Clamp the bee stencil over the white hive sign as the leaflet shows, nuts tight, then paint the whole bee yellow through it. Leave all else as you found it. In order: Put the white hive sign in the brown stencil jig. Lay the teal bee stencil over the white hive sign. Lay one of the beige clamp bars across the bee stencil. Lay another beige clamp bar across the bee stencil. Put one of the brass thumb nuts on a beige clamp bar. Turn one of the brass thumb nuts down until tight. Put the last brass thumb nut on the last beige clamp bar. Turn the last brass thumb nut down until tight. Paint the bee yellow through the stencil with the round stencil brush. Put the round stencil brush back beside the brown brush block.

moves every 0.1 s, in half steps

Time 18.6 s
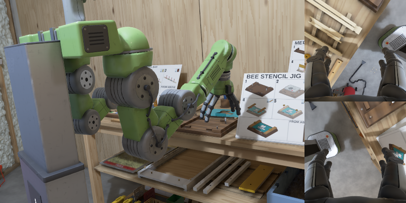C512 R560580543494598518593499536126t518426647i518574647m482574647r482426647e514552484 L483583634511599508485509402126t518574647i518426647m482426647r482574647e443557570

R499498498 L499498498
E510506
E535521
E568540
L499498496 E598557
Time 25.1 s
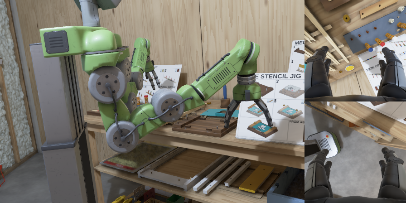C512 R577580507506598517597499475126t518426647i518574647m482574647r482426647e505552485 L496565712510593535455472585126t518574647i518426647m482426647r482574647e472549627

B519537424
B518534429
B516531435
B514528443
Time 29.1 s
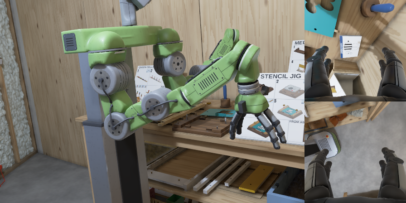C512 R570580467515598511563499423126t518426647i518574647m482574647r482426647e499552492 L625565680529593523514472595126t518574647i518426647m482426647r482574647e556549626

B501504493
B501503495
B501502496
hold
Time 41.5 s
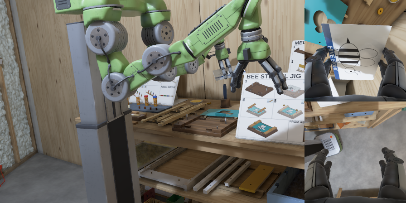C512 R577544482513598513575499434126t518426647i518574647m482574647r482426647e503516495 L599557692524594523505476597125t518571647i518430647m482430647r482571647e535535630

B485477577
B484476580
B484476582
B483476582
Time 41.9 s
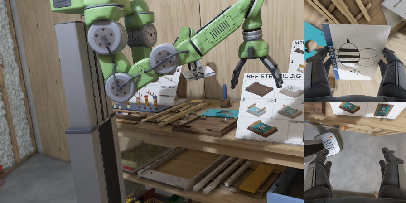C512 R583544503509598516588499453126t518426647i518574647m482574647r482426647e508516499 L556557713518594527483476595125t518571647i518430647m482430647r482571647e508535638

B484476581
B484477577
B486479571
B487481564
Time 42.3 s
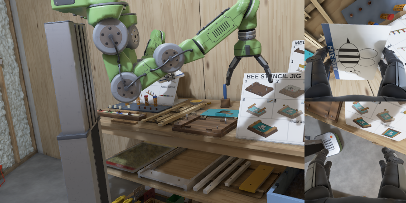C512 R583544525506598517596499474126t518426647i518574647m482574647r482426647e511516504 L511557723512594531462476589125t518571647i518430647m482430647r482571647e481535640

B489484556
R500500497 B490487546
B492490534
B495494523
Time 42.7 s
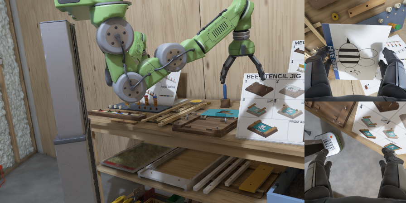C512 R581544538503598518599499487126t518426647i518574647m482574647r482426647e513516508 L482557725507594532450476583125t518571647i518430647m482430647r482571647e464535638

B498497511
hold
hold
hold
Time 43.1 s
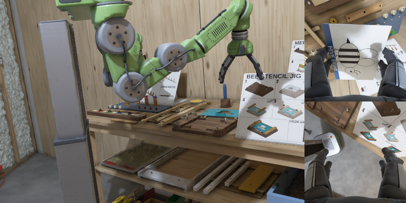C512 R581544540503598518599499489126t518426647i518574647m482574647r482426647e513516508 L478557725507594532448476582125t518571647i518430647m482430647r482571647e461535638

hold
hold
hold
hold
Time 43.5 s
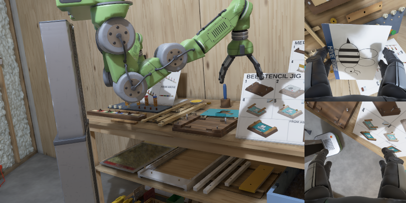C512 R581544540503598518599499489126t518426647i518574647m482574647r482426647e512516508 L478557724507594532448475582125t518571647i518430647m482430647r482571647e461535638

hold
R510510490500504496500 L511504480500506500500
R524522477500510491500 L524510461499512503500
R539536464498516488500 L539520436499518503500
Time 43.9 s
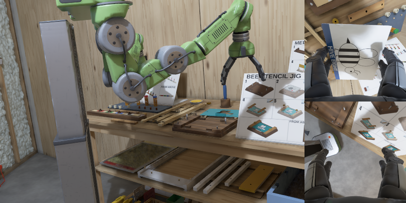C512 R583546539506598518599496486126t518426647i518574647m482574647r482426647e513520508 L480558721507595532452475584125t518571647i518430647m482430647r482571647e462536635

R551546452497522483500 L553524419499524503500
R558552444497526479500e502558487 L560530408498528504500t500483504m500525505
R559552438495526475500 L564530406496528505500
R555548432492526474500 L564528406493528504500
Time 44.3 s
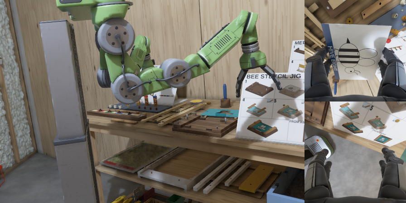C512 R595556528521597513594483470126t518426647i518574647m482574647r482426647e515531505 L492564704510595530469475592125t518571647i518430647m482430647r482570647e463542622

R542536432492524474500e498536492 L565524408493530504500e507522452
R501502449495510482500 L571520411494532501500e508518461
R459464468494496490500 L579514416494532501500
R449454483494490494500 L584506422496532500500
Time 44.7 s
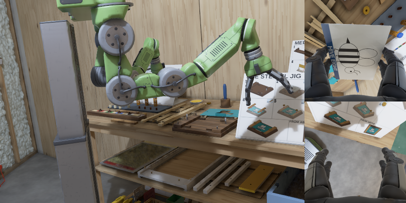C512 R597558517533594506589471464126t518426647i518574647m482574647r482426647e510536502 L507569685513596524490477597125t518571647i518430647m482430647r482570647e464546612

R460466491495492499500 L588502424496530500500
R479484496498496501500 L588498424497530499500
L587498423497530499500
L584498417497530499500
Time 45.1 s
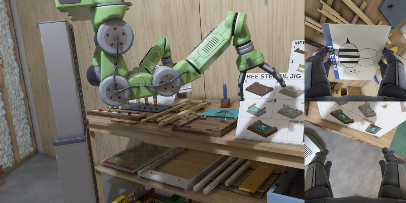C512 R592553516534594506589469468126t518426647i518574647m482574647r482426647e506535502 L525569670517597519511479597125t518571647i518430647m482430647r482570647e468545609

L579498413499530498500
L573498410498528497500
L567500408498528497500
Re515514503 L561504405498528497500
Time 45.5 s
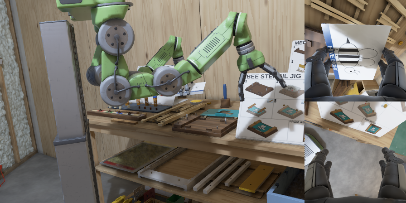C512 R592553516534594506590470468126t518426647i518574647m482574647r482426647e506535502 L541570651521597515531479593125t518571647i518430647m482430647r482570647e472546605

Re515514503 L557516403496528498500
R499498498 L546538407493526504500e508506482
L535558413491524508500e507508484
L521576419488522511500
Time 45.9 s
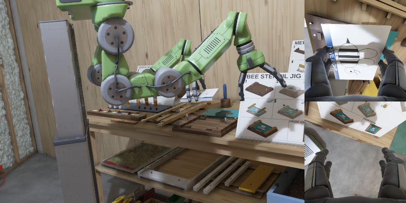C512 R593553516534594506590470468126t518426647i518574647m482574647r482426647e507536502 L551577632520598507548484586125t518571647i518430647m482430647r482570647e473547601

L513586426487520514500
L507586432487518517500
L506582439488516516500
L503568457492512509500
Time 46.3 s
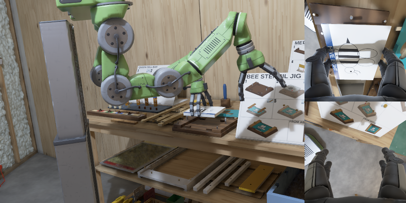C512 R592553516534594506590470468126t518426647i518574647m482574647r482426647e507536502 L553595617509600497560497580125t518571647i518430647m482430647r482570647e476552599

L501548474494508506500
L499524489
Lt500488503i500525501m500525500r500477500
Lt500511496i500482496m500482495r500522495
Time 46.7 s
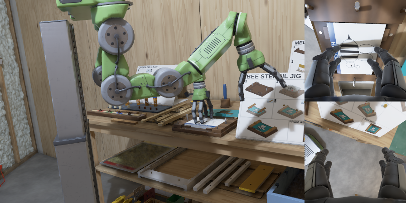C512 R592553516534594506590470468126t518426647i518574647m482574647r482426647e507536502 L554602614506600494563501578083t518554651i518456651m482456652r482540652e477554599

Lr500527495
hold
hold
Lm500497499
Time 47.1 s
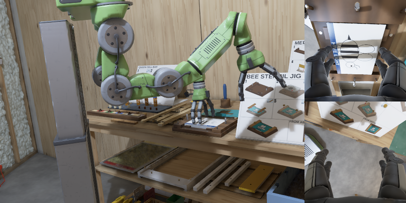C512 R592553516534594506590470468126t518426647i518574647m482574647r482426647e507536502 L554602614506600494563501578117t518567647i518434647m482434647r482566647e477554599

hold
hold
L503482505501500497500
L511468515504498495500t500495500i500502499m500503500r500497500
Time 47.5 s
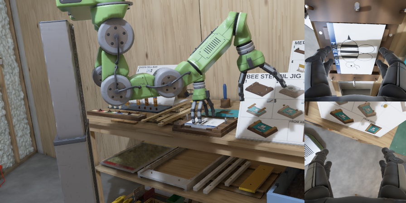C512 R592553516534594506590470468126t518426647i518574647m482574647r482426647e507536502 L554601614506600494563500578118t518568646i518433647m482433647r482567647e477554599

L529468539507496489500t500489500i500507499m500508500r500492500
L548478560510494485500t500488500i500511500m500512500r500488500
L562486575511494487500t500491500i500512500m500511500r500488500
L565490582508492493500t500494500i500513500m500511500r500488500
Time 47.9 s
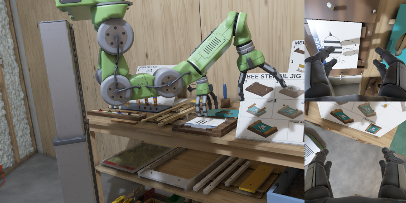C512 R592553516534594506590470468126t518426647i518574647m482574647r482426647e507536502 L563596625514599501560491580096t518555646i518443647m482444647r482555647e483553602

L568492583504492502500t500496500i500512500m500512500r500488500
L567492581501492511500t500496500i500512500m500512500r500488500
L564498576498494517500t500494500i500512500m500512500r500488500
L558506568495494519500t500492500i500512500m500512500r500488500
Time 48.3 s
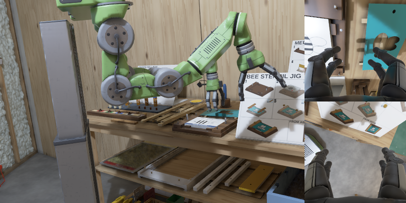C512 R593553516534594506590470468126t518426647i518574647m482574647r482426647e507536502 L578595642507600502556495583076t518550646i518458647m482458647r482542647e502543612

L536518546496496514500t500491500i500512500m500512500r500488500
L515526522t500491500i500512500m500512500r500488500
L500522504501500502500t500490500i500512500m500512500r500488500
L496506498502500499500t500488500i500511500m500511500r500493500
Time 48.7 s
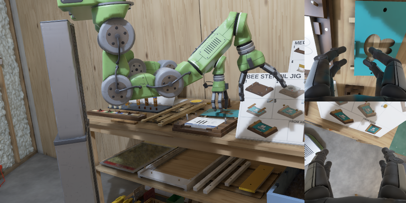C512 R593553516534594506590470468126t518426647i518574647m482574647r482426647e507536502 L583600648499600499555501584050t518538646i518472647m482472647r482528647e511537618

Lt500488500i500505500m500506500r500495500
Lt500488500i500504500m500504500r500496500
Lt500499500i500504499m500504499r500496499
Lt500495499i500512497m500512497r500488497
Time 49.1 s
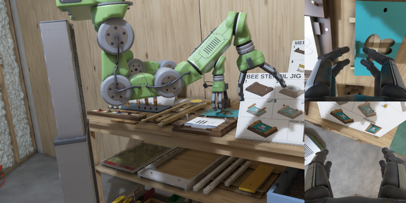C512 R592553516534594506590470468126t518426647i518574647m482574647r482426647e507536502 L582600648500600500555500584030t518525647i518479646m482479647r482522647e511538618

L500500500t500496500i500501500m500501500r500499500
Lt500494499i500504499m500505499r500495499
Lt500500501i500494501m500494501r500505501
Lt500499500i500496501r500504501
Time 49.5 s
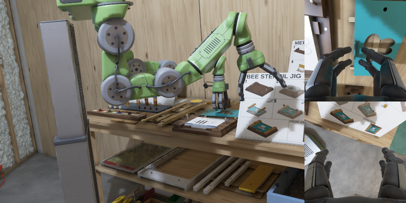C512 R592553516534594506590470468126t518426647i518574647m482574647r482426647e507536502 L583600648500600500555500584022t518521646i518483645m482484646r482517645e511538618

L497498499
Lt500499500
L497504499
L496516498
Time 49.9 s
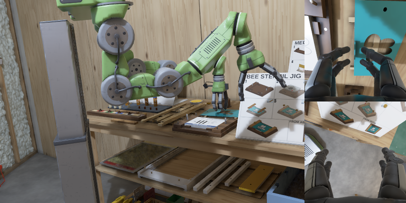C512 R592553516534594506590470468126t518426647i518574647m482574647r482426647e507536502 L583601648500600500555500584026t518521646i518479646m482479646r482521647e511538618

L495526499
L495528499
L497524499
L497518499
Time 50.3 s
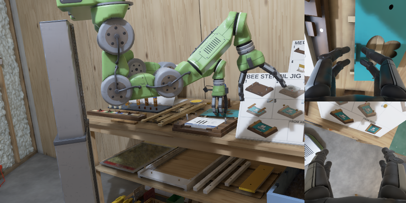C512 R592553516534594506590470468126t518426647i518574647m482574647r482426647e507536502 L582606648500600500555500584026t518521646i518479646m482479646r482521647e511540618

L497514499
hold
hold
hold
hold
